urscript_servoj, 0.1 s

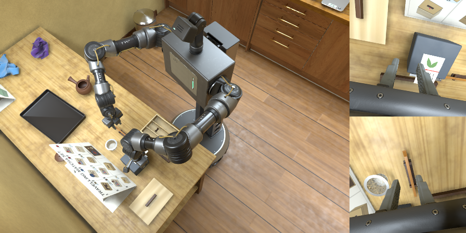R joints 103 14 -120 94 -63 11 68, 541 -137 114, 0 0 -100, -98 -19 0, 32. L joints 105 15 -120 89 -64 15 -8, 568 154 142, 0 0 -100, 16 -99 0, 36. Torso joints 745. Base. Camera 630 631 1453, -26 -39 -88, -78 62 -5
servoj([1.7916, 0.2489, -2.0885, 1.6328, -1.0957, 0.1905, 1.1825]) # right
rq_move(180) # right
servoj([1.8385, 0.2622, -2.0963, 1.5466, -1.1189, 0.2689, -0.1340]) # left
rq_move(171) # left
set_torso([0.745])
set_base([0.000, 0.000, 0.0000])

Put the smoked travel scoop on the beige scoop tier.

servoj([1.7802, 0.2367, -2.0863, 1.6318, -1.0933, 0.1804, 1.1944]) # right
